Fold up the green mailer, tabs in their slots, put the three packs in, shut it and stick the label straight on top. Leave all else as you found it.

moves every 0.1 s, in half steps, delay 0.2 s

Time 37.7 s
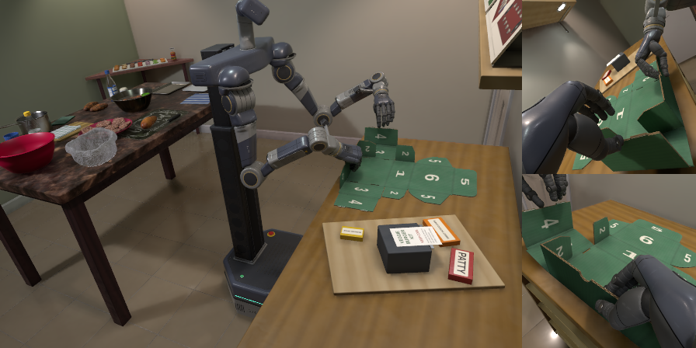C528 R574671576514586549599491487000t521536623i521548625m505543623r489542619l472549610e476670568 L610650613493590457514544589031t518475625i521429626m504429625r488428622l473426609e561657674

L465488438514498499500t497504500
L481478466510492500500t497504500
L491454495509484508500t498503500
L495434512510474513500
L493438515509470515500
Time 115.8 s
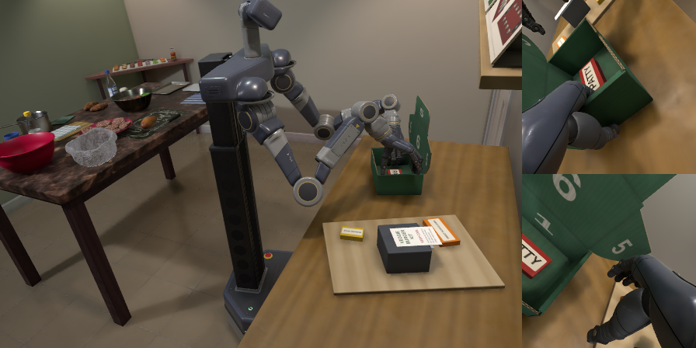C528 R599651509499599489600501496086t515497625i521597625m504598626r487598622l472598606e518649491 L614680586504600495521504598006t516459624i521438625m504438625r487438621l472437609e556657640

R533520413506496499500
R537524414507496498500
R541524415507494498500
R541524415506494499500
R543524416506494499500
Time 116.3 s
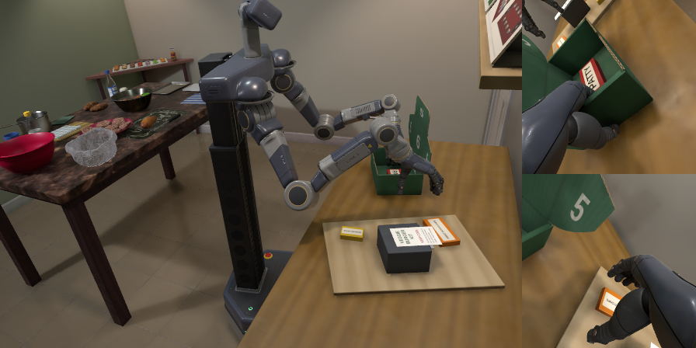C528 R607657487500600495600500501086t515497625i521597625m504598626r487598622l472598606e516646487 L614680586504600495521504598006t517459624i521438625m504438625r487438621l472437609e556657640

R541522422507496498500
R525514453
R509504486
hold
hold
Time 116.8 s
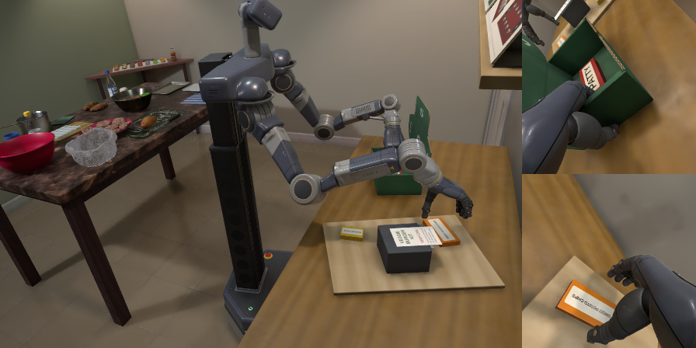C528 R616662469500600501600500505086t515497625i521597625m504598626r487598622l472598606e521640484 L614680585504600495521504598006t517459624i521438625m504439625r487438621l472437609e556657640

hold
R499500502
hold
hold
R499500504
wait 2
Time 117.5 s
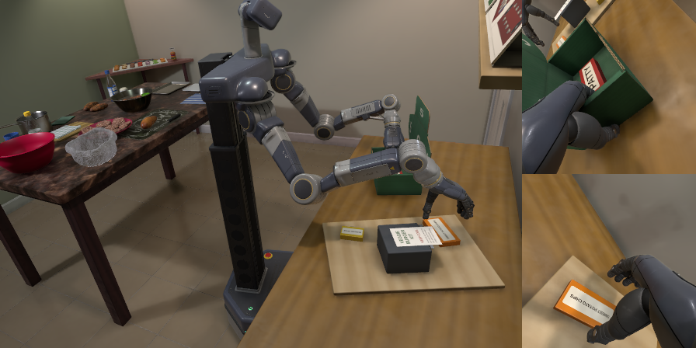C528 R616662469500600500600500505086t515497625i521597625m504598626r487598622l472598606e521640484 L614680585504600495521504598006t517459624i521438625m504439625r487438621l472437609e556657640

hold
R498534499499498502500t500503500i500496500m500496500r500496500l500499501
R498568499e488520508
R499572502t500503500m500496500l500498501
R497552500t500503500i500499500m500499500l500498501 Lt500495498m500502499
R499526502t500501500m500499500
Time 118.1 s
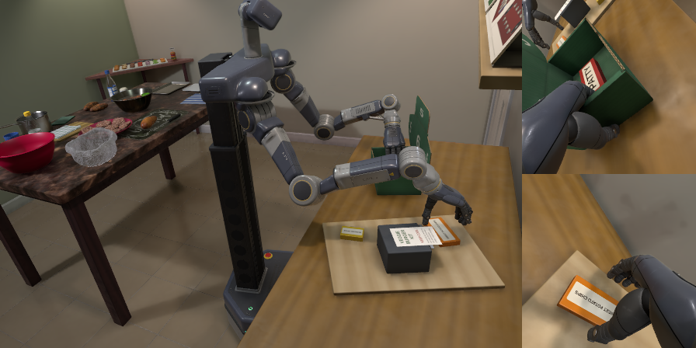C528 R616671469499600500600501506080t515499625i521593626m504594626r487594622l472596607e519643485 L614680585504600495521504598006t517459624i521438625m504439625r487438621l472437609e556657640

Rt500502500i500498500
Rt500498500i499500500m500500499
Rt500504500i500498500m500499500
Rt500499500i500501500
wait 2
R502498501m500501500
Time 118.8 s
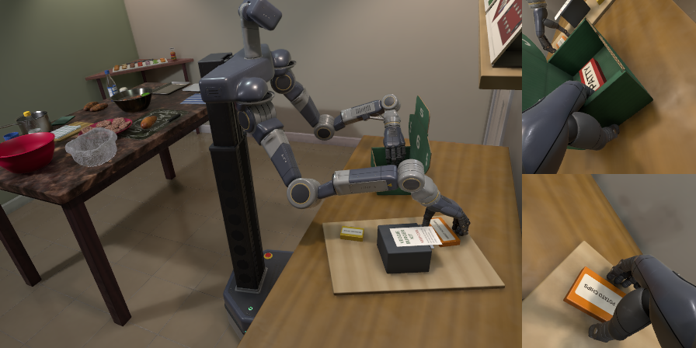C528 R616676469500600500600500506077t515501625i521593626m504593625r487594622l472595607e518645486 L614680585504600495521504598006t516459624i521438625m504439625r487438621l472437609e556657640

hold
R499498502
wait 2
Rt500503500i500496500m500495500r500495500l500496502
hold
Ri500496500m500495500r500495500l500496501
Rt500502500i500496500m500495500r500495500l500494501
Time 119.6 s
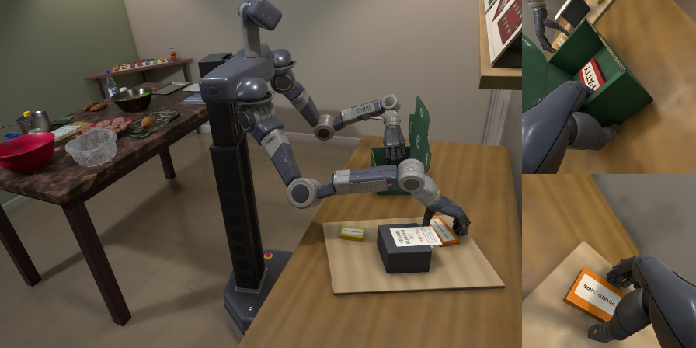C528 R616676469500600500600500506074t515502625i521591626m504591625r487591622l472593608e518645486 L614680585504600495521504598006t516459624i521438625m504439625r487438621l472437609e556657640

Rt500502500i500495500m500495500r500495500l500493501
Rm500495500r500495500l500494500
Rt500502500i500495500m500495500r500495500l500495500
Rt500502500i500495500m500495500r500495500l500496500
Rt500502500i500495500m500495500r500495500l500495500
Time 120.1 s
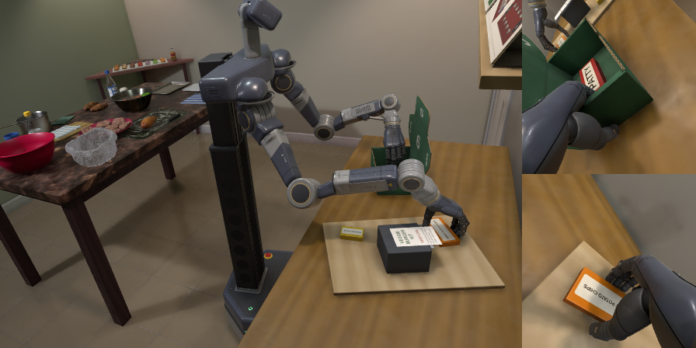C528 R616676469500600500600500506064t515505625i521584625m504583626r488584622l473583609e518645486 L614680585504600495521504598006t516459624i521438625m504439625r487438621l472437609e556657640

Rt500503500i500495500m500495500r500495500l500495500
Ri500495500m500495500r500495500l500495500
Rt500503500i500495500m500495500r500495500l500495500
Rt500499500i500498500m500500499r500495500l500495500
Rt500505500m500499500r500499500l500498500
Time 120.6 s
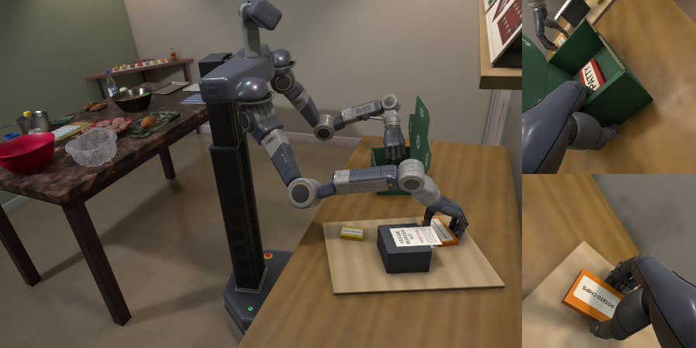C528 R616676469500600500600500506055t515507625i521577626m504577626r488576622l473576609e518645486 L614680585504600495521504598006t516459624i521438625m504439625r487438621l472437609e556657640

Rt500511499i500497499m500499499r500499500
Rt500516499i500495499m500497499
R500488503t500513499i500494499
R500472503t499514499i500491499m500494499r500498499l500498500
R498452506r500497499
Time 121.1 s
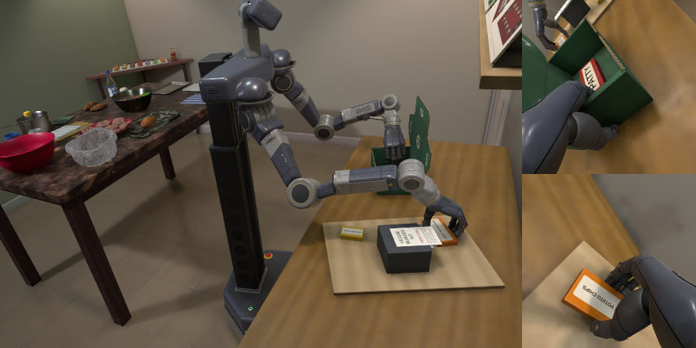C528 R616676469500600500600500506053t516509625i521577625m504576625r487575622l473573609e519644486 L614680585504600495521504598006t516459624i521438625m504439625r487438621l472437609e556657640

R493436512
R485438531500502500500r500498500
R472454560500504500500
R461470582502506501500
R456474591500506500500e480526515
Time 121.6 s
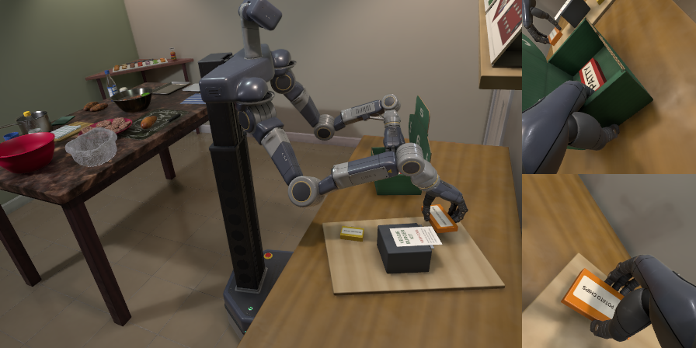C528 R614663474500600500600500504052t516508624i521576625m504575625r487575622l473571609e518644485 L614680585504600495521504598006t516459624i521438625m504439625r487438621l472437609e556657640

R457476594500506500500
R457476594502508501500
R465478596500508503500
R473482597499506502500
R484486598500506500500
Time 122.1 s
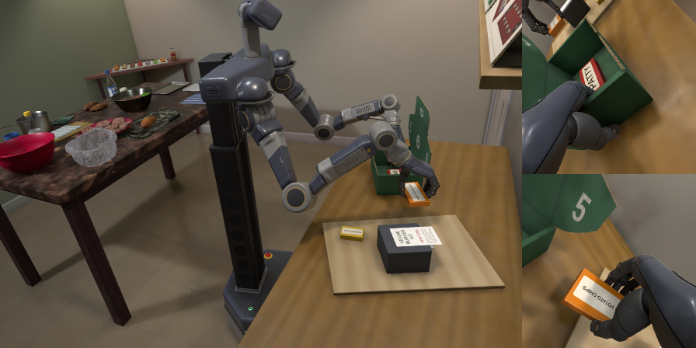C528 R602655500500600500600500497052t516508624i521576625m504575625r487575622l473571609e515651491 L614680585504600495521504598006t516459624i521438625m504439625r487438621l472437609e556657640

R494488599502506501500
R503492601502506501500e542490521
R513496601500506500500e548486524
R519498603500506500500e553484533
R522500603500508500500e555482540
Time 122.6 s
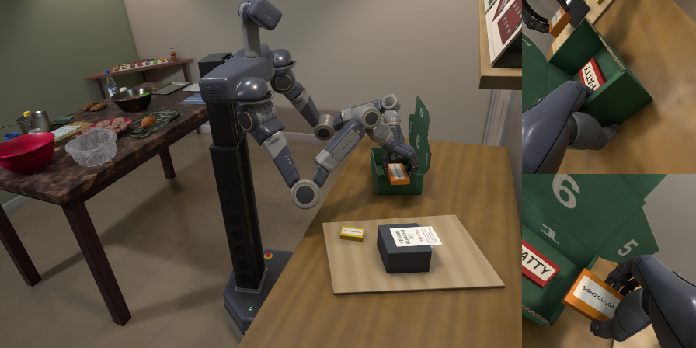C528 R601653527500600500600500491052t516508624i521576625m504575625r487575622l473571609e523650497 L614680585504600495521504598006t516459624i521438625m504439625r487438621l472437609e556657640

R522500603500508500500e557480544
R520498602500506500500e556478548
R515498580500504500500
R507500539
hold
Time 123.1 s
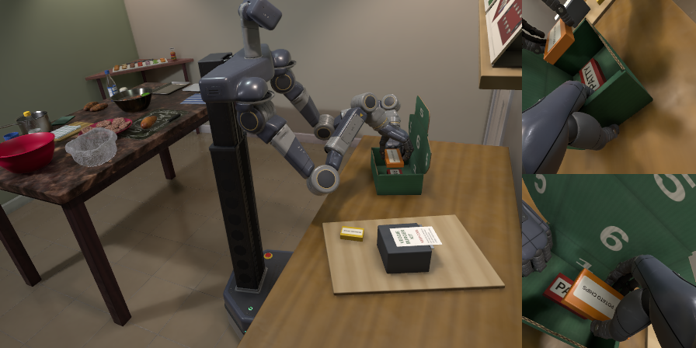C528 R607653553499600499599501485052t516508624i521576625m504575625r487575622l473571609e538645509 L614680586504600495521504598006t516459624i521438625m504438625r487438621l472437609e556657640

hold
hold
hold
R498500499
hold
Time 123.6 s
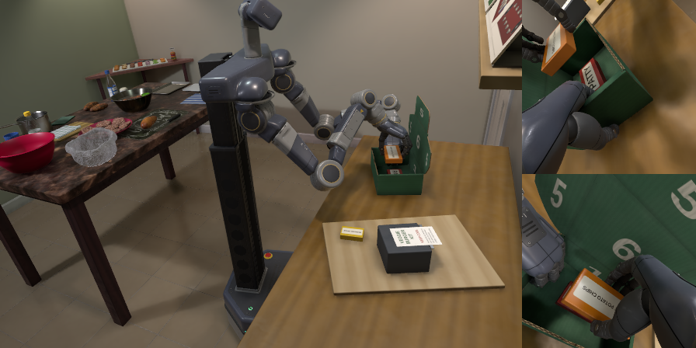C528 R607653554500600500599500485052t516508624i521576625m504575625r487575622l473571609e538645509 L614680586504600495521504598006t516459624i521438625m504438625r487438621l472437609e556657640

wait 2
R514512496500498500500
R526528493500494500500
R519546495
R508560499t498514499r501498499
R500570500
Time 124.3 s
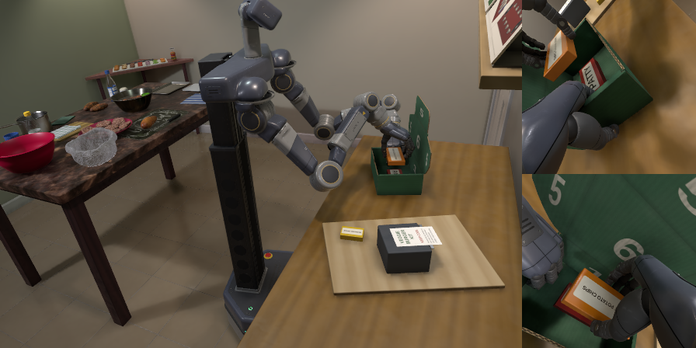C528 R610659553499600500599501487052t516508624i521575625m504575625r487575622l473571609e536647509 L614680586504600495521504598006t516459624i521438625m504438625r487438621l472437609e556657640

R497568500
R499552502e476518498
R500536500e487510497
R498518499
R497506500t501515499i500493499r500499500
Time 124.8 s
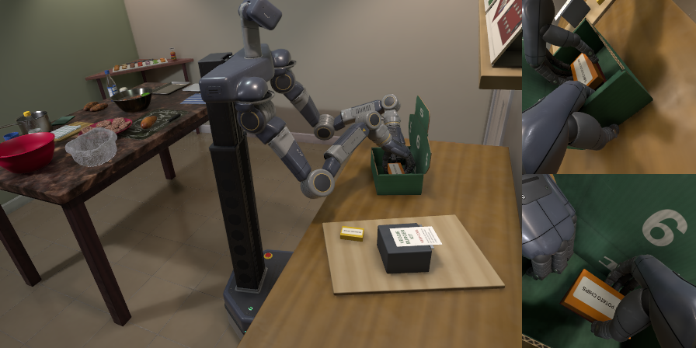C528 R611673553499600500599500487052t514508624i521575625m504575625r488575621l473571609e529653510 L614680586504600495521504598006t516459624i521438625m504438625r487438621l472437609e556657640

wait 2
Rt500508500i500497500m500498500r500499500
R497504500t499500500i499500500m500499500r500499500
Rt500498500i500501500m500501500r500501500l500502500
R497496500t500497500i500503500m500503500r500503500l500503500
R497458497t500497500i500504500m500504500r500505500l500505500
R497414495t500493500i500512500m500512500r500512500l500512500
R495400493t500487500i500519500m500519500r500518500l499524497
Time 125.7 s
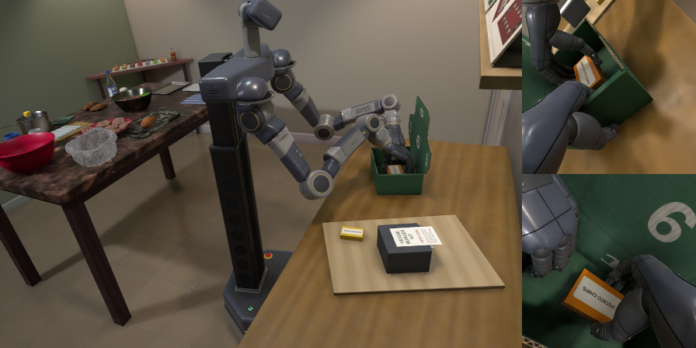C528 R611668553500600500599500487060t514504624i521579625m504579625r488579621l473575609e531652509 L614680586504600495521504598006t516459624i521438625m504438625r487438621l472437609e556657640

R489408491t501491500r500516500l500521496e537460489
R473434483t501498500r500510500e514476483
R457462470e489498478
R447488451500502500500e465518474
R442504432500504500500e446530468
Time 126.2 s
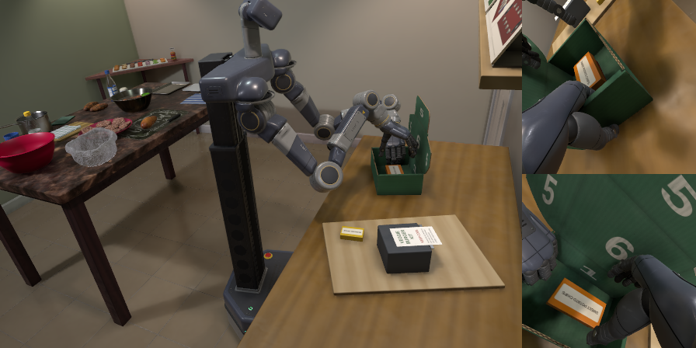C528 R604650548500600500599500487086t515496625i521597625m504597625r488598622l473598606e536645506 L614680586504600495521504598006t516459624i521438625m504438625r487438621l472437609e556657640

R440512422502504501500
R438512418502504501500
R439512417499506502500
R439514417499506502500
R439514417499504502500e420530494
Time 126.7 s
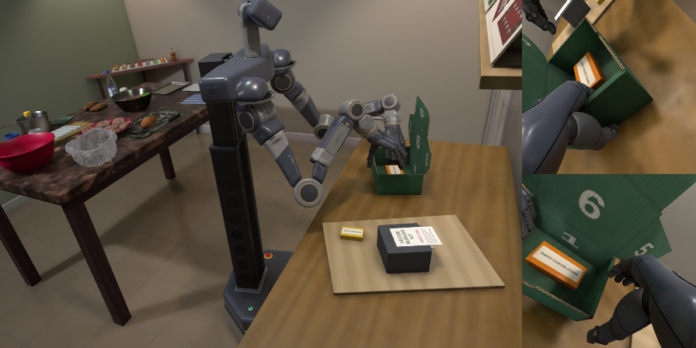C528 R589653528500600500599500483086t515496625i521597625m504597625r488598622l473598605e517655499 L614680586504600495521504598006t516459624i521438625m504438625r487438621l472437609e556657640

R439514417499504502500e422526501
R439514417499506502500e427526510
R438514418e434524518
R441512418500504500500e440520523
R441512418500506500500e448516525
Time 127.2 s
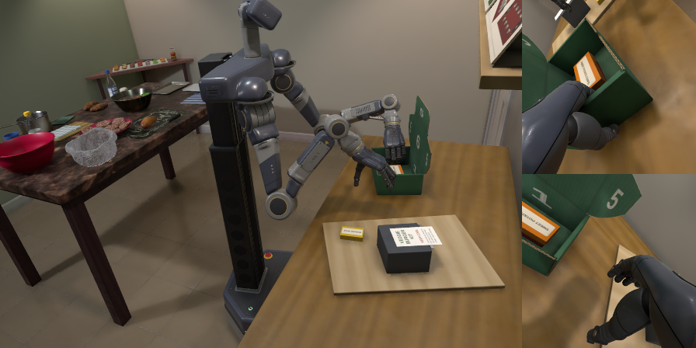C528 R572657505500600500598500479086t515496625i521597625m504597625r488598622l473598605e496663501 L614680586504600495521504598006t516459624i521438625m504438625r487438621l472437609e556657640

R439512417e456512526
R439514417499504502500e462510521
R439514417499506502500
R444512423
R464506452500502500500
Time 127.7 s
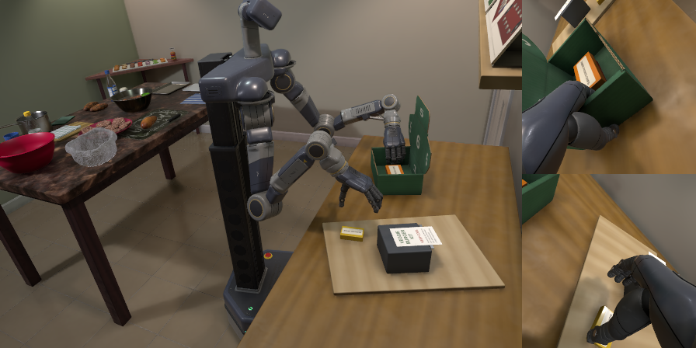C528 R556661482500600500597500474086t515496625i521597625m504597625r488598622l473598605e484667508 L614680586504600495521504598006t516459624i521438625m504438625r487438621l472437609e556657640

R487502484500502500500
R499500502
hold
hold
hold
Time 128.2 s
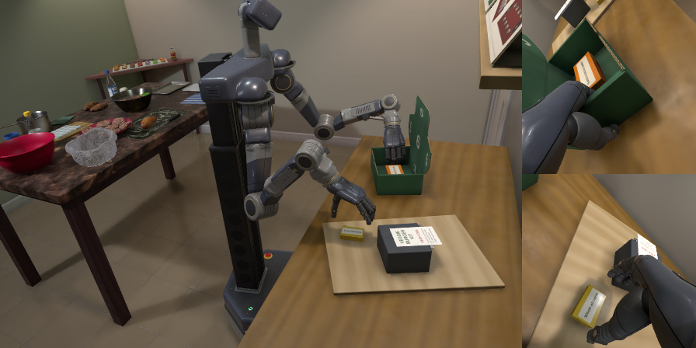C528 R551662476500600500596500473086t515496625i521597625m504597625r488598622l473598605e483667509 L614680585504600495521504598006t516459624i521438625m504439625r487438621l472437609e556657640

hold
R500498503
hold
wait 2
R501538498500506500500t500497500i500503500m500504500r500503500l500502499
R504572498500510500500
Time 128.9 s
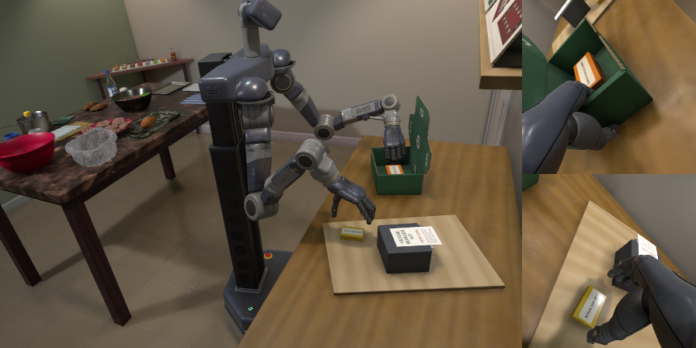C528 R551661476500600500596500473086t515496625i521597625m504597625r488598622l473598605e483667509 L614680585504600495521504598006t516459624i521438625m504439625r487438621l472437609e556657640

R503572500500508500500m500503500
R502552501i500501500
R500530500498502499500
hold
hold
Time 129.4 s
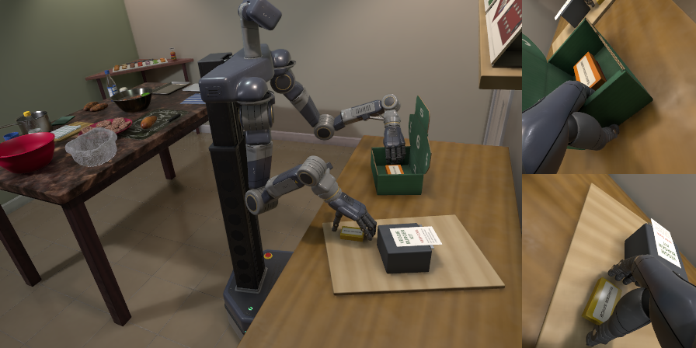C528 R552677476500600500595500467092t515493625i521601625m504601625r488600622l473600605e483671525 L614680585504600495521504598006t516459624i521438625m504439625r487438621l472437609e556657640

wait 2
Rt500503500i500496500m500496500r500496500l500497502
Rt500504500i500495500m500495500l500496502
Rt500504500m500495500r500495500
Rt500503500i500496500m500495500r500495500l500498501
Rt500504500i500495500m500495500r500495500l500496502
